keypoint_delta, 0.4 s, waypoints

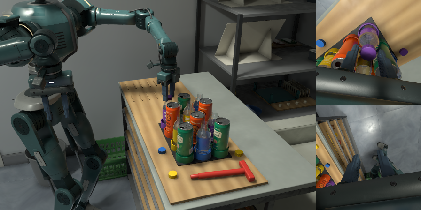R -293 430 779, 0 100 0, -97 0 -23, 36. L 37 593 1217, 0 100 0, 58 0 82, 41. Base. Camera 763, -1 46 89, 100 2 0

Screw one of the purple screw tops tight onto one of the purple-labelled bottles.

R500500500 L500500500475500469526500531 B500500500
